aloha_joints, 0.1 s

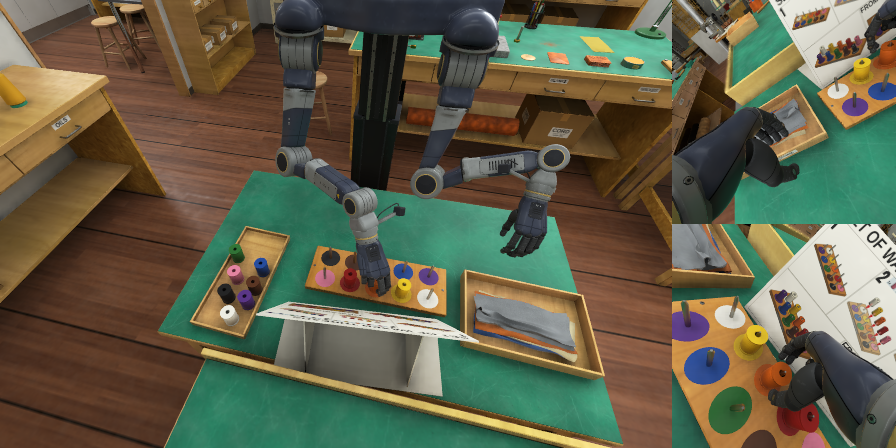R joints -4 28 -49 78 8 -61 25, 477 98 68, -1 4 -100, 87 50 1, 50, tips 15 14 125, 23 79 126, 6 79 126, -10 40 65, -21 39 60. L joints 2 25 74 109 15 -111 -67, 327 425 151, 0 -12 -99, -100 0 0, 47, tips 15 -16 124, 21 -78 125, 4 -78 125, -13 -78 122, -28 -80 109. Torso joints 674. Base. Camera 924 78 836, -62 -14 -77, -22 98 0
[0.036, 0.433, 1.300, 1.899, 0.257, -1.942, -1.177, 0.49, 0.015, -0.016, 0.124, 0.021, -0.078, 0.125, 0.004, -0.078, 0.125, -0.013, -0.078, 0.122, -0.028, -0.080, 0.109, -0.064, 0.481, -0.852, 1.360, 0.134, -1.065, 0.437, 0.52, 0.015, 0.014, 0.125, 0.023, 0.079, 0.126, 0.006, 0.079, 0.126, -0.010, 0.040, 0.065, -0.021, 0.039, 0.060, 0.674, 0.000, 0.000, 0.000]

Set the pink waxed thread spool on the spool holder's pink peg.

[0.036, 0.433, 1.300, 1.899, 0.257, -1.942, -1.177, 0.48, 0.015, -0.016, 0.124, 0.021, -0.078, 0.125, 0.004, -0.078, 0.125, -0.013, -0.078, 0.122, -0.027, -0.080, 0.109, -0.056, 0.491, -0.845, 1.405, 0.146, -1.115, 0.427, 0.52, 0.015, 0.013, 0.125, 0.023, 0.079, 0.126, 0.006, 0.078, 0.125, -0.010, 0.040, 0.065, -0.021, 0.039, 0.059, 0.674, 0.000, 0.000, 0.000]
